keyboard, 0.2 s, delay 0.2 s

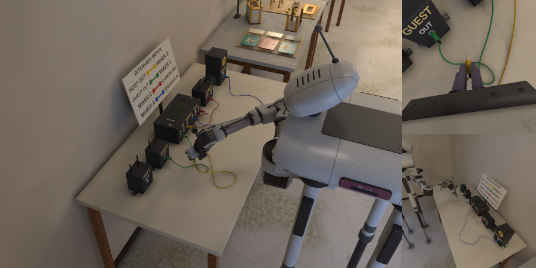R -40 1279 1319, -30 87 40, 79 -1 62, 11. Base. Camera 1361, 0 65 76, 100 0 0

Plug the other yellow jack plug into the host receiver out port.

> a38 f3 s40 q8 x10
